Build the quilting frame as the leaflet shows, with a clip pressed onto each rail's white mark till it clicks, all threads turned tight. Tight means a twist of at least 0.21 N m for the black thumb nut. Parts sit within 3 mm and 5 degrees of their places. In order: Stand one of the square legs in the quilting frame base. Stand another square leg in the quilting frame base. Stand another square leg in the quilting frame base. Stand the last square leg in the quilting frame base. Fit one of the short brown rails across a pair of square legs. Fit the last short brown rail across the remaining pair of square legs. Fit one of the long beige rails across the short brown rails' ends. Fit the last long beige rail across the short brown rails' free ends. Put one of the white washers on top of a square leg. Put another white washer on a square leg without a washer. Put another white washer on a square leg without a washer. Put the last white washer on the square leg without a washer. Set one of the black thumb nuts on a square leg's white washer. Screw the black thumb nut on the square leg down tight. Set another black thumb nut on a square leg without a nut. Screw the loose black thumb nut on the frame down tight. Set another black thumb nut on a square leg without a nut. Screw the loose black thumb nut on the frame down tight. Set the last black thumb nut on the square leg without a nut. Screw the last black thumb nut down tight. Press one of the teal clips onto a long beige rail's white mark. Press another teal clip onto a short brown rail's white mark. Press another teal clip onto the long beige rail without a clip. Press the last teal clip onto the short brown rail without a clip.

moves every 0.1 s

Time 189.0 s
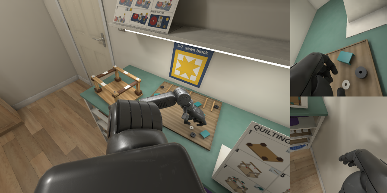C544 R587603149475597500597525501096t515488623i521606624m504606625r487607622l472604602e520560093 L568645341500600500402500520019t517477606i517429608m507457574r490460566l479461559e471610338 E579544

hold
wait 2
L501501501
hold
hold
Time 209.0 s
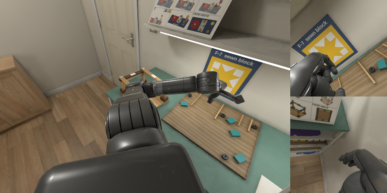C544 R587603149474597500597526501096t515488623i521606624m504606625r487607622l472604602e520560093 L587601353521596518427528438019t517477606i517429608m507457574r490460566l478461560e491593356 E579544

B499501502
B499501502
hold
B500501501
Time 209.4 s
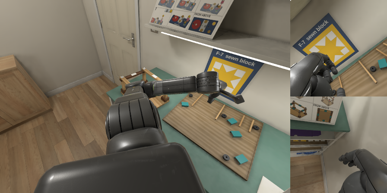C544 R587603149474597500597526501096t515488623i521606624m504606625r487607622l472604602e520560093 L587601353521596518427528438019t517477606i517429608m507457574r490460566l478461560e491593356 E579544

hold
hold
B499501501
hold
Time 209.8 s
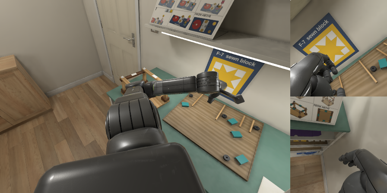C544 R587603149474597500597526501096t515488623i521606624m504606625r487607622l472604602e520560093 L587601353521596518427528438019t517477606i517429608m507457574r490460566l478461560e491593356 E579544

hold
hold
hold
E499500
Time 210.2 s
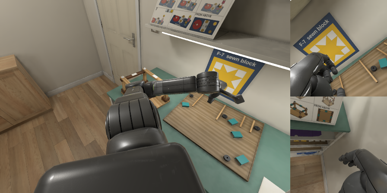C544 R587603149474597500597526501096t515488623i521606624m504606625r487607622l472604602e520560093 L587601353521596518427528438019t517477606i517429608m507457574r490460566l478461560e491593356 E579544

E485502
E460505
E438508
E432508
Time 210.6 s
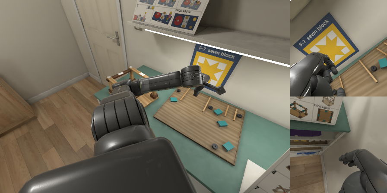C545 R599603164475597496595526516096t515488623i521606624m504606625r487607622l472604602e541559098 L566601365518596521438528427019t517477606i517429608m507457574r490460566l478461560e471592353 E570545

E449506
hold
hold
hold
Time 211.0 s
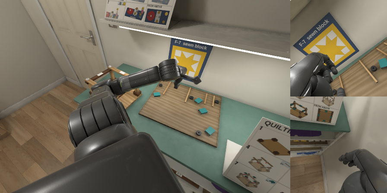C546 R606602178476597493592526529096t515488623i521606624m504606625r487607622l472604602e559559105 L547601373515596524448528419019t517477606i517429608m507457574r490460566l478461560e454592348 E562546

hold
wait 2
L501489500
L501479500
L501481501
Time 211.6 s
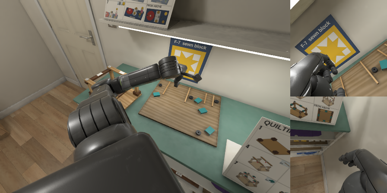C546 R607602178476597493592526529096t515488623i521606624m504606625r487607622l472604602e559559105 L547597373515596524448528419019t517477606i517429608m507457574r490460566l478461560e455591349 E562546

hold
hold
hold
L500500500t500500502i500499502m500500501
Lt501505509i500492510m499499512
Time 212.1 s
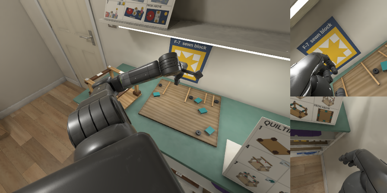C546 R607602178476597493592526529096t515488623i521606624m504606625r487607622l472604602e559559105 L547595373515596524448528419019t517477606i517429609m507457574r490460566l478461560e456590350 E562546

Lt502517516i501479516m498486534
Lt499529515i505471513m499463546
Lt500529508i507476505m501443537
Lt498519501m501455517
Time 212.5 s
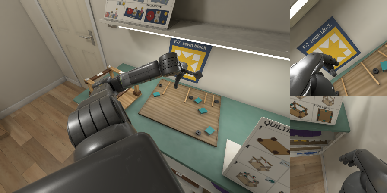C546 R607602178476597493592526529096t515488623i521606624m504606625r487607622l472604602e559559105 L547595373515596524448528419087t517507624i522397625m506413625r490460566l478461560e456590350 E562546

Lt498508499i503496500m501473503
Lt498503499i501498500m500488500
hold
hold
hold
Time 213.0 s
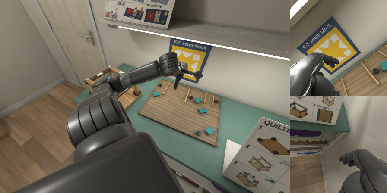C546 R607602178476597493592526529096t515488623i521606624m504606625r487607622l472604602e559559105 L547595373515596524448528419096t515512623i524394624m506394626r490460566l478461560e456590350 E562546

L511493506499500501500t500489502i500505501m500506500
L522488512498499501500t500484502i500511501m500511500
L536494520496498502500t500484501i500512501m500511500
L546508524495498503500t500489500i500511500m500511500
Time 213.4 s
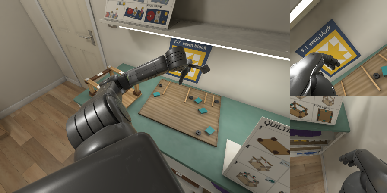C546 R607602178476597493592525529096t515488623i521606624m504606625r487607622l472604602e559559106 L554592377513597521449525418079t516498625i523405626m506404625r490460566l478461560e466589353 E562546

L549521525494498503500t499490500i500511500m500512500
L546530523494498503500t499487500i500511500m500512500
L538539520494498504500t500487500i500511500m500512500
L531545517494498504500i500511500m500512500
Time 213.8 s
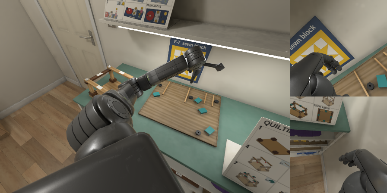C546 R606603178476597492592526529096t515488623i521606624m504606625r487607622l472604602e559559105 L570601385508599513450516415055t515486625i523417626m506416626r490460566l478461560e485593351 E562546

L524551514494498503500t500500499i500501500m500502500
L519555511494498502500t500495499i500503499m500504499r500500498l501500498
L513556508495498502500t500499500i500503500m500503500r500500501l501500500
L508555505496498502500t500498500i500504500m500504500r500500499
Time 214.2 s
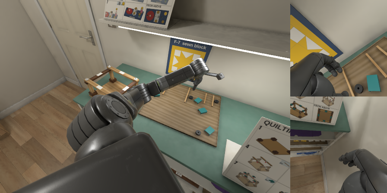C546 R606603178476597492592526529096t515488623i521606624m504606625r487607622l472604602e559559105 L580622390502600504452505413042t515480624i523423625m506423625r490460565l479461559e494598347 E562546

L503546503497498502500i500501500m500501500r500500501l500500501
L501535501497498501500t500499500i500501500m500501500
L500519501499499500500t500501500i500501500
hold
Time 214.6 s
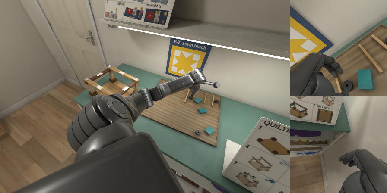C546 R606603178476597493592526529096t515488623i521606624m504606625r487607622l472604602e559559105 L582639391500600500454500411038t515479624i523426625m506426625r490460566l479461560e496602343 E562546

Lt500501500
hold
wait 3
L498499501
hold
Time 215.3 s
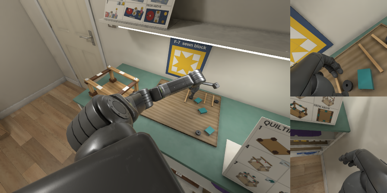C546 R606603178475597493592526529096t515488623i521606624m504606625r487607622l472604602e559559105 L581639391500600500454500411038t515480624i523426625m506427625r490460566l479461560e496602343 E562546

hold
hold
L501506500
L501513499
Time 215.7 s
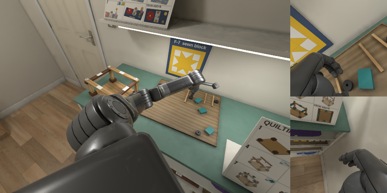C546 R606603178476597493592526529096t515488623i521606624m504606625r487607622l472604602e559559105 L581641391500600500454500411038t515480624i523426625m506427625r490460566l479461560e495602343 E562546

L501517499
L500515500
L500512500
L500509500
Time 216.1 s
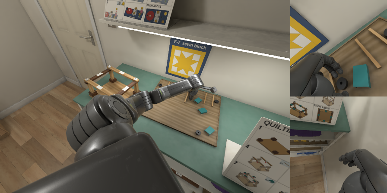C546 R606603178475597493592526529096t515488623i521606624m504606625r487607622l472604602e559559105 L581647391500600500454500411038t515480624i523426625m506427625r490460566l479461560e496604342 E562546

L500505500e499499501
hold
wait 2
Lt500498500i500503500m500503500
Lt500496500i500505500m500505500
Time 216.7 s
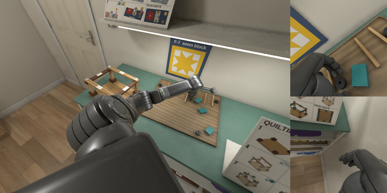C546 R606603178475597493592526529096t515488623i521606624m504606625r487607622l472604602e559559105 L581648391500600500454500411038t515480624i523427625m506427625r490460566l479461560e495604342 E562546

Lt500496500i500505500
Lt500496500i500505500m501505500
Lt500496500i500505500m501505500
Lt500496500i500505500m500505500
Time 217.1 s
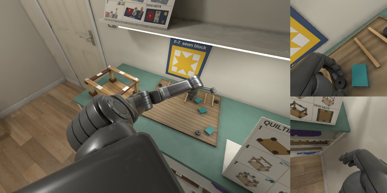C546 R606603178475597493592526529096t515488623i521606624m504606625r487607622l472604602e559559105 L581648391500600500454500411026t515475624i523434625m507434625r490460566l479461560e495604342 E562546

Lt500496500i500505500m500505500
Lt500501500i500505500m500501500
Lt500497499i500501499m500502499
Lt500491498i500503499m500504498r500500499l500500499
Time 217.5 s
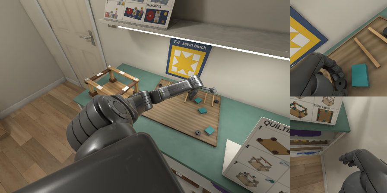C546 R606603178475597493592526529096t515488623i521606624m504606625r487607622l472604602e559559105 L581647391500600500454500411024t515475625i524438626m507436626r490460566l479461560e495604342 E562546

Lt501485496i499504498m499506497r500500497l501500497
Lt501489498i499504499m500504498
L499498501i499505499m500505498r500500497
L499492501t501490498m500506498r500500497l501500497
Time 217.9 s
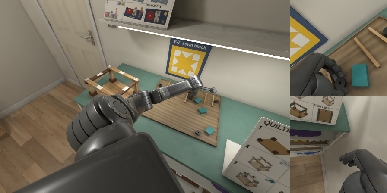C546 R606603178475597493592526529096t515488623i521606624m504606625r487607622l472604602e559559105 L581647391500600500454500411021t515473624i523437625m507436625r490460563l479461557e495604342 E562546

L499484501
L498474501500499500500r500500497
L494467502500498500500r500499497l500500498
L483460506500496500500
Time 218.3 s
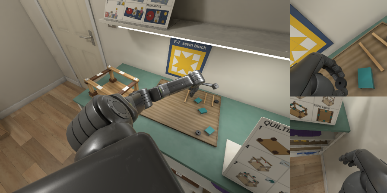C546 R606603178475597493592526529096t515488623i521606624m504606625r487607622l472604602e559559105 L581640391500600500454500411021t515473624i524437626m506436625r490460560l479461554e495602344 E562546

L471457509499494500500
L460460513499493500500t501489497r500499498l500499498
L454465515499492500500t501487497i499506498
L449472517500492501500t501486497m500507498
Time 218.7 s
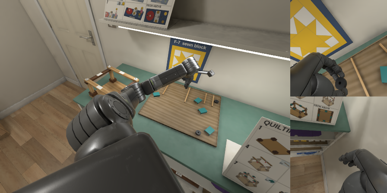C546 R606603178475597493592526529096t515488623i521606624m504606625r487607622l472604602e559559105 L566623396501600500463500407021t515473624i524437626m506436625r490459557l479460552e485597349 E562546

L448476517500491501500r499499499l500499499
L447481518500491501500t501486496e459483508
L446482518499490500500r499499499
L446485518499490500500
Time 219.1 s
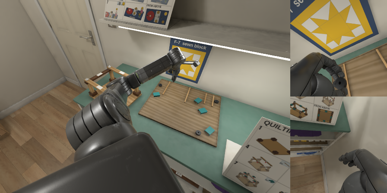C546 R607603178476597493592526529096t515488623i521606624m504606625r487607622l472604602e559559105 L545614403500600500475500403020t516472624i524437625m507436626r490458556l478459551e468591352 E562546

L445486518500490500500
L446488518500490501500
L446489518500489501500
L445491518499489501500
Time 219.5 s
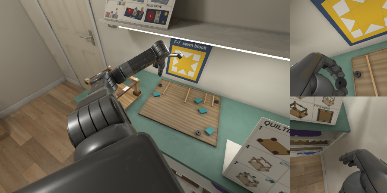C546 R607603178476597493592526529096t515488623i521606624m504606625r487607622l472604602e559559105 L523610410501600500490500401020t516472624i524437625m507436626r490458556l478459551e453584352 E562546

L445491518500489501500
L445492518500489501500
L445493518500489501500
L444495518500489501500
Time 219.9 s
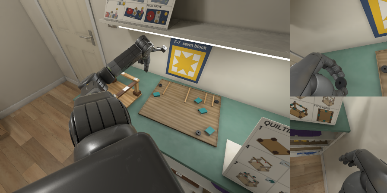C546 R607603178476597493592526529096t515488623i521606624m504606625r487607622l472604602e559559105 L500606418500600500505500400020t516472624i524437625m507436626r490458556l478459551e443585347 E562546

L446495518500490501500
L445496518500490501500
L445496519500490501500
L446497518500490501500
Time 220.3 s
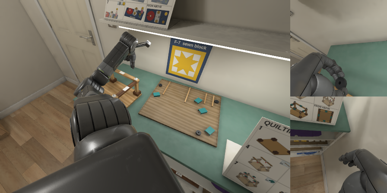C546 R607603178476597493592525529096t515488623i521606624m504606625r487607622l472604602e559559105 L478605426500600500519500402020t516472624i524437625m507436626r490458556l478459551e440588343 E562546

L446498518500491501500
L446499518500491500500
L445500519500492501500
L446501518500492501500
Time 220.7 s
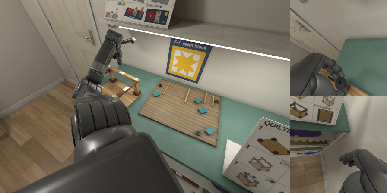C546 R607603178476597493592525529096t515488623i521606624m504606625r487607622l472604602e559559105 L458604432501600499530499405020t516472624i524437625m507436626r490458556l478459551e438587343 E562546

L450502517501493501500
L461506513501495501500e495493501
L472508509501497501500
L486506505
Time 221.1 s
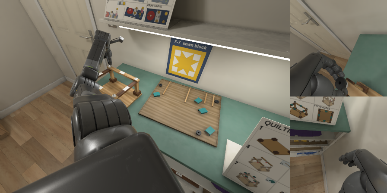C546 R607602178476597492592526529096t515488623i521606624m504606625r487607622l472604602e560559105 L438607439500600499538499407020t516472624i524437625m507436626r490458556l478459551e436584343 E562546

hold
hold
hold
Lm499508497r500499500l500499500
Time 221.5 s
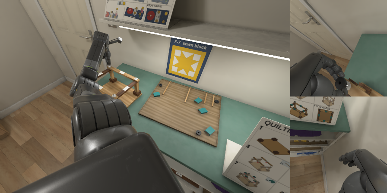C546 R607602178476597492592525529096t515488623i521606624m504606625r487607622l472604602e560559105 L437607440500600500538500408020t516472624i524437625m507436626r490458556l478459551e436584343 E562546

hold
hold
L503498499
hold
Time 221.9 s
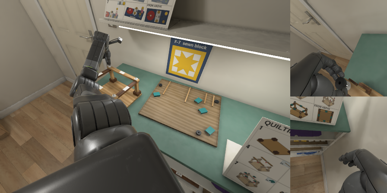C546 R607602178476597492592525529096t515488623i521606624m504606625r487607622l472604602e560559105 L437607439500600500538500408020t516472624i524437625m506436626r490457556l478458551e436584343 E562546

hold
hold
L502501499502499502500
L502502499504499503500
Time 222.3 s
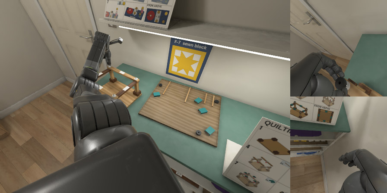C546 R607602178476597492592525529096t515488623i521606624m504606625r487607622l472604602e560559105 L437608439498600501539502408020t516472624i524437625m506436626r490457556l478458551e436585343 E562546

L501504499
L501504499
L501505499
L502504500
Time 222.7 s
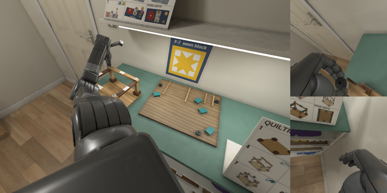C546 R607602178476597492592525529096t515488623i521606624m504606625r487607622l472604602e560559105 L437610439498600503539504408020t516472624i524437625m506436626r490457556l478458551e436587341 E562546

Lt499492498i499505498m500506497
hold
hold
Lt500490498i500504499m500505498
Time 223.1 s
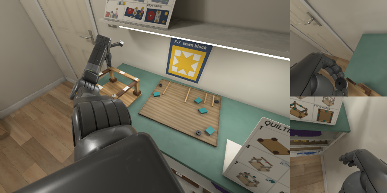C546 R607602178476597492592525529096t515488623i521606624m504606625r487607622l472604602e560559105 L437610439498600503539504408021t515473624i524438625m506437625r490457556l478458551e436587341 E562546

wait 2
L501500500
L501500500500510501500
L501500499500529501500
L501500499500544500500
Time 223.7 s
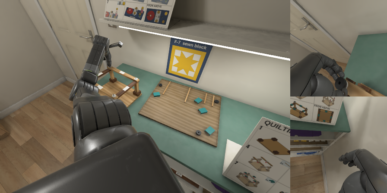C546 R607602178476597492592526529096t515488623i521606624m504606625r487607622l472604602e559559105 L437610439497600503523504403021t515473624i524438625m506436625r490457556l478458551e435587340 E562546

L500500499501549499500
L501500500501549500500t501489497i499505499m500507498
L501500500501547500500t501487496i499506498m500508497
L502500500500540500500
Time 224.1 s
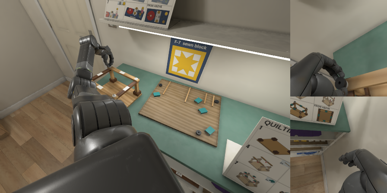C546 R607602178476597493592525529096t515488623i521606624m504606625r487607622l472604602e560559106 L437611439500600504465504406020t516472624i524438625m506436625r490457556l478458551e435582343 E562546

L502500500500523500500t500487497
L501499500
Lt499488498i499505499m500507498
Lt499489497i499504499m500506498
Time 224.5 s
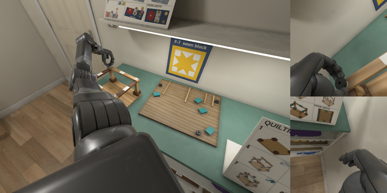C546 R607602178476597492592526529096t515488623i521606624m504606625r487607622l472604602e560559105 L437611439502600504440504420020t516473624i524438625m506437625r490457556l478458551e436576346 E562546

Lt499492498i499503499m500505498
Lt500497499i500502499m500502499
L501499499501498500500t500501500i500500499m500500499
L500498499503486499500t500501500i500499500m500499500
